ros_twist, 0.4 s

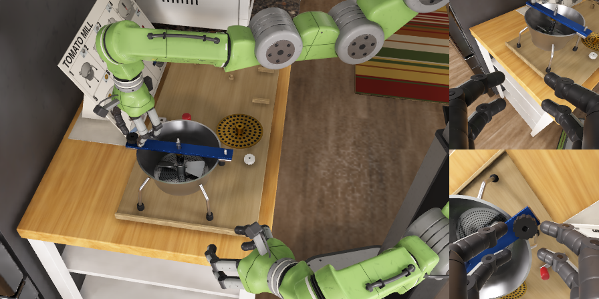R 678 -193 176, 0 0 -100, 57 -82 0, 37, tips 18 -26 146, 18 27 146, -18 24 146, -18 -24 146. L 535 168 222, 38 -72 -58, -88 -47 0, 44, tips 18 30 146, 18 -30 146, -18 -30 146, -18 30 146. Base. Camera 629 595 1003, -12 -64 -76, -98 19 0

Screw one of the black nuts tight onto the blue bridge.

right_twist: {linear: {x: 0.034, y: -0.017, z: 0.000}, angular: {x: 0.00, y: -0.01, z: 2.07}}
right_gripper: {position: 0.036}
right_thumb: {thumb_x: 0.000, thumb_y: 0.000, thumb_z: 0.000}
right_index: {index_x: 0.000, index_y: 0.000, index_z: 0.000}
right_middle: {middle_x: 0.000, middle_y: 0.000, middle_z: 0.000}
right_ring: {ring_x: 0.000, ring_y: 0.000, ring_z: 0.000}
left_twist: {linear: {x: 0.000, y: 0.000, z: 0.000}, angular: {x: 0.00, y: 0.00, z: 0.00}}
left_gripper: {position: 0.045}
left_thumb: {thumb_x: 0.000, thumb_y: 0.000, thumb_z: 0.000}
left_index: {index_x: 0.000, index_y: 0.000, index_z: 0.000}
left_middle: {middle_x: 0.000, middle_y: 0.000, middle_z: 0.000}
left_ring: {ring_x: 0.000, ring_y: 0.000, ring_z: 0.000}
cmd_vel: {linear: {x: 0.000, y: 0.000}, angular: {z: 0.000}}
